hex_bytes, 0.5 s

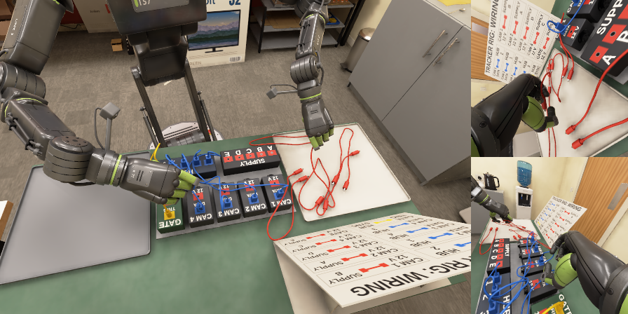R -86 451 243, 47 83 31, 85 -32 -41, 11, tips 17 29 106, 17 66 108, 6 44 74, -10 40 66, -21 39 60. L 279 542 439, 41 91 1, -4 0 100, 13, tips 17 -27 107, 17 -67 108, 6 -44 74, -10 -41 66, -22 -39 60. Base. Camera 625, 4 82 56, 100 -5 0

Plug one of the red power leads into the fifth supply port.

800800800800800800E1C8008008008008008008008008008008008008008008006CD4B25297ED9C07F4DC9800800800800800800800800800800800800800800800800800800
